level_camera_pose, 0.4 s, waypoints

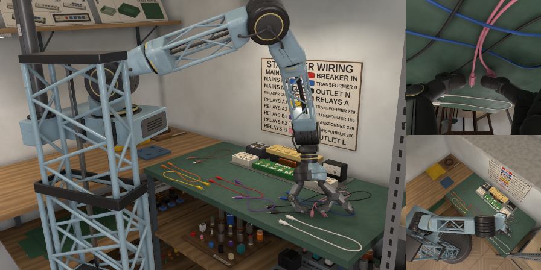R 353 657 1175, 1 94 -33, 95 -11 -30, 24, tips 0 -25 158, 30 124 157, 0 23 160, -30 124 157. Camera 1505, -1 29 96, 100 5 0
R588664544501594467595489470024t500500500i500500500m500500500r500500500

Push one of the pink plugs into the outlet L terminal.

R589664544501594467595489470025
